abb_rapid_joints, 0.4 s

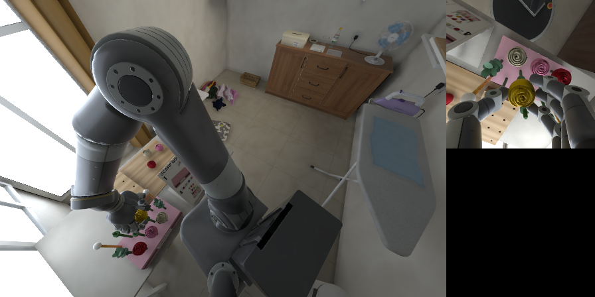R joints -4 18 44 132 -30 42 -78, 332 269 1013, -1 1 -100, -63 77 1, 49, tips 0 -34 175, 30 24 177, 0 38 179, -30 23 177. Torso joints 837. Base. Camera -9 106 1695, 41 -40 -82, -70 -71 0
MoveAbsJ [-4.1,17.5,43.6,132.3,-30.3,42.3,-78.2], vmax, fine, tool0;
g_MoveTo 49.1;
Set_thumb [0.0,-34.1,175.5];
Set_index [30.3,24.3,176.9];
Set_middle [0.0,38.3,178.8];
Set_ring [-30.3,23.5,177.1];
Set_torso [837.0];
Set_base [0.0,0.0,0.0];

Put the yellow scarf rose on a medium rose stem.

MoveAbsJ [-5.4,19.2,42.2,132.3,-31.9,40.8,-76.2], vmax, fine, tool0;
g_MoveTo 34.4;
Set_thumb [0.0,-24.8,173.1];
Set_index [30.3,23.0,176.3];
Set_middle [0.0,26.9,176.6];
Set_ring [-30.3,20.9,176.4];
